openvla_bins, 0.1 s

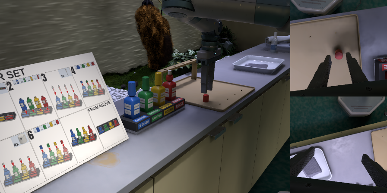R 665 -373 1571, 0 95 32, -86 16 -49, 128. L 257 -32 1331, -1 95 32, -60 25 -76, 40. Base. Camera 458, 1 -95 -32

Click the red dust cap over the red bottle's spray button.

128 128 128 128 128 128 255 128 134 130 128 128 128 80 128 128 128
